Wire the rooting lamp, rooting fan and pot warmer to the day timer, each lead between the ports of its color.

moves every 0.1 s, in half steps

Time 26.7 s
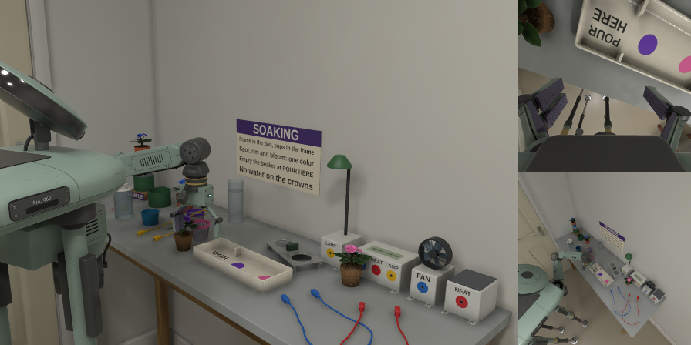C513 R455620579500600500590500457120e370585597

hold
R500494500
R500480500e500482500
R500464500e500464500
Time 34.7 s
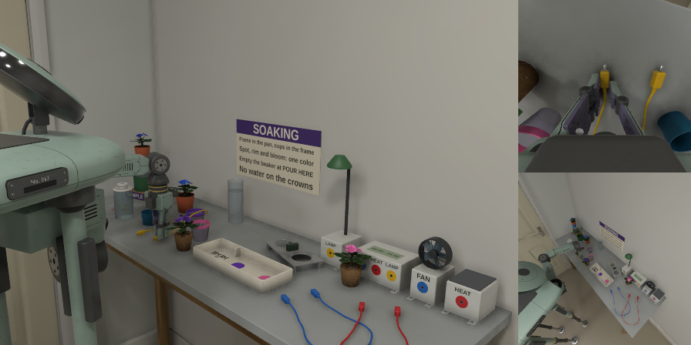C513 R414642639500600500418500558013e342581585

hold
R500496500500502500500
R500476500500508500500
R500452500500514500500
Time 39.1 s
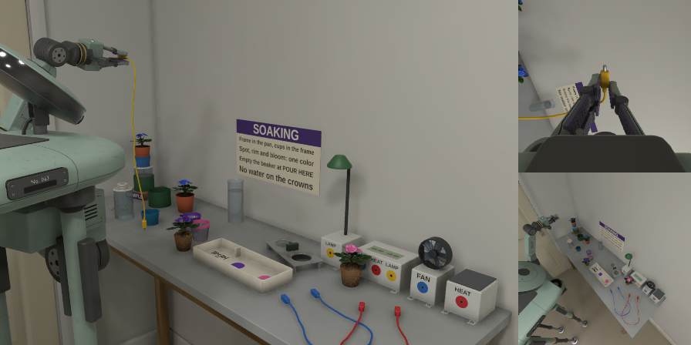C513 R387495640553504585528405487013e324574563

R451472439526488528500
R452476444521486527500
R466482458514490523500
R477488473508494514500
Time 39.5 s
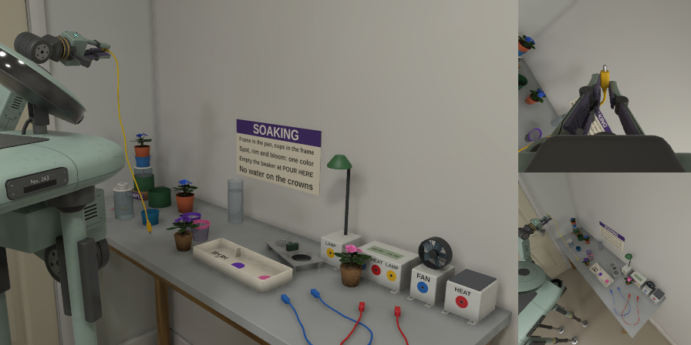C513 R378490629546500589546415476013e320573555

R489494488504496507500
hold
hold
hold
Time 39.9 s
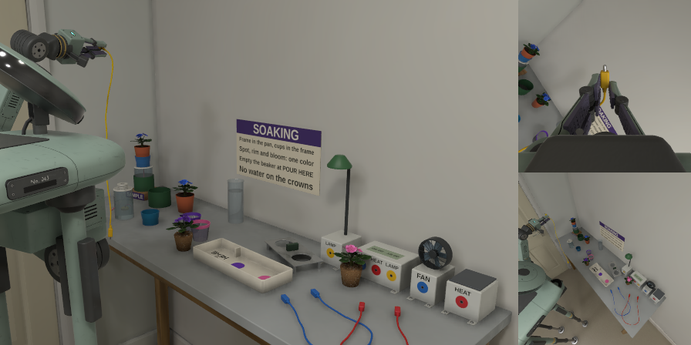C513 R376489627544500590550417475013e319572554

hold
hold
hold
hold
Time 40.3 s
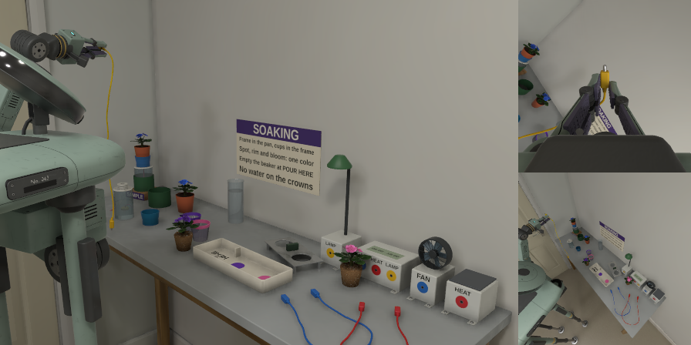C513 R376489627544500590550417475013e319572554

hold
hold
hold
hold
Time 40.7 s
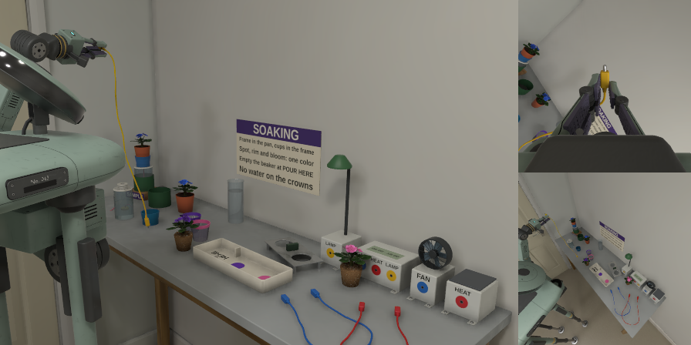C513 R376489627544500590550417475013e319572554

hold
hold
hold
hold
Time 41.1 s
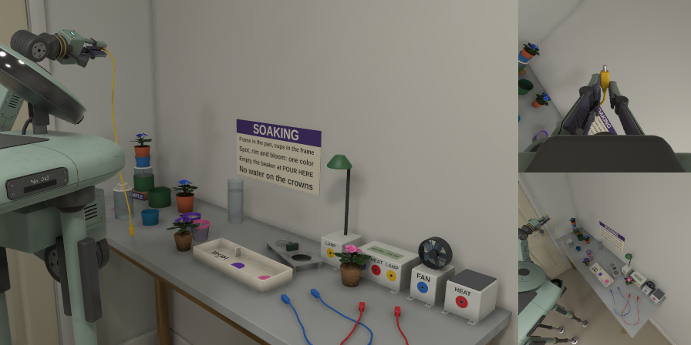C513 R376489627544500590550417475013e319572554

hold
hold
hold
hold
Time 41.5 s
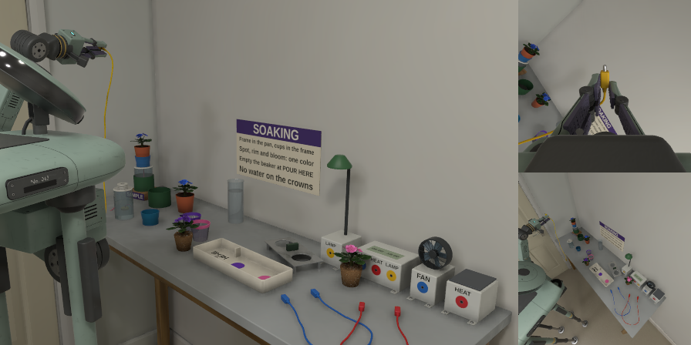C513 R376489627544500590550417475013e319572554

hold
hold
hold
hold
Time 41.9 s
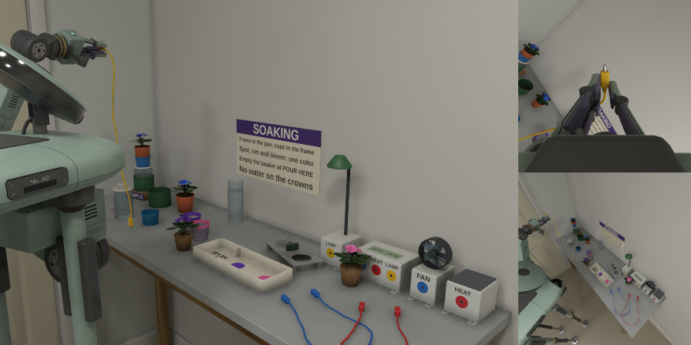C513 R376489627544500590550417475013e319572554

hold
hold
hold
hold
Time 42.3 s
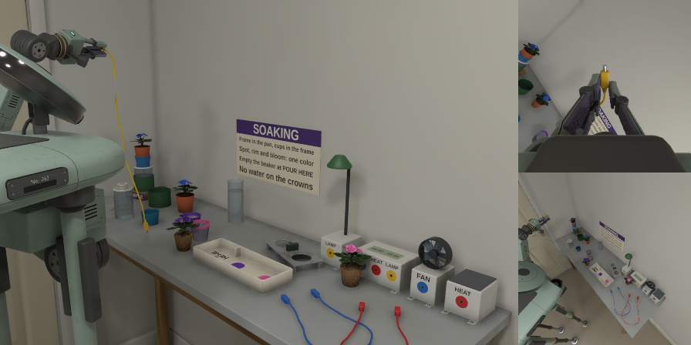C513 R376489627544500590550417475013e319572554

hold
hold
hold
hold
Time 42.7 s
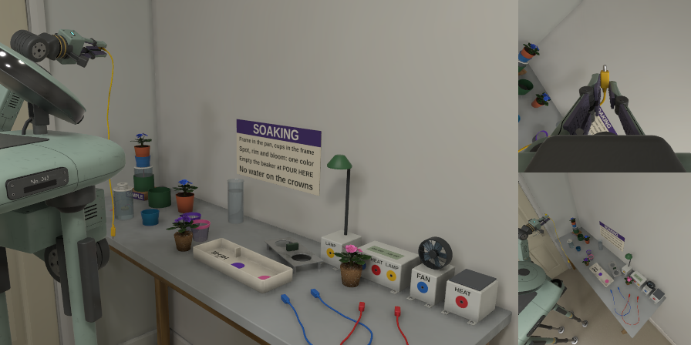C513 R376489627544500590550417475013e319572554

hold
hold
hold
hold
